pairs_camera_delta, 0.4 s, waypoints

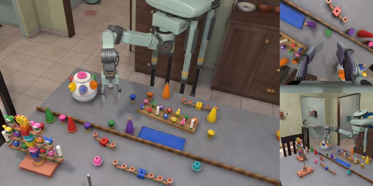R -148 15 1294, -2 76 65, -99 7 -11, 63. Base. Camera 1085, 3 -75 -66

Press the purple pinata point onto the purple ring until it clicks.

position x=+81 y=+63 z=-18 rotation rx=+0.1 ry=+0.8 rz=+0.6 | base forward=+0 left=+0 turn_left=+0.0
